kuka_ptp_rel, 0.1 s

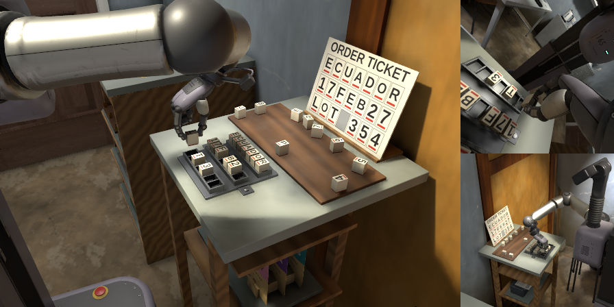R joints 99 29 68 99 -52 -89 -121, 364 -43 866, 0 0 -100, -100 -4 0, 11, tips 13 23 104, 13 56 105, 5 37 55, -8 35 50. Torso joints 731. Base. Camera 210 -701 1261, 28 78 -55, 93 -36 -2

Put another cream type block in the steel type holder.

GRIP(0.0)
